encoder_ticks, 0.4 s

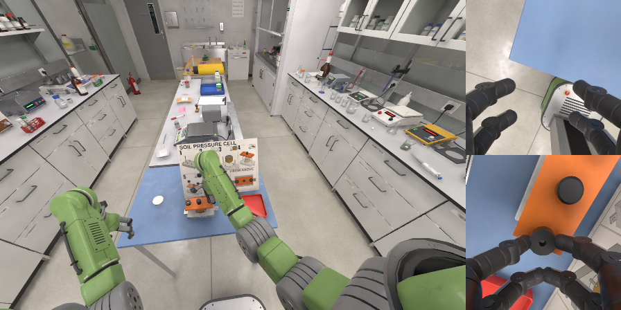R joints -27 20 34 57 122 145 122, 538 35 94, 0 0 -100, 89 45 0, 19, tips 19 -18 146, 18 17 146, -18 5 143, -18 -5 143. L joints 33 -27 84 54 123 145 -162, 399 407 109, 0 0 -100, 33 -94 0, 56, tips 18 37 147, 18 -36 146, -18 -36 146, -18 36 146. Torso joints 761. Base. Camera 115 -9 763, 73 -9 -68, -12 -99 0
1741,2278,2435,2697,3438,3696,3441,19,19,-18,146,18,17,146,-18,5,143,-18,-5,143,2429,1738,3004,2666,3443,3694,207,56,18,37,147,18,-36,146,-18,-36,146,-18,36,146,761,0,0,2048

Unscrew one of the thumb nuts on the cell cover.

1732,2294,2483,2596,3499,3619,2901,4,18,10,133,18,-19,125,-18,-22,126,-18,23,125,2429,1737,3004,2666,3443,3694,207,57,18,36,146,18,-36,146,-18,-36,146,-18,36,146,761,0,0,2048
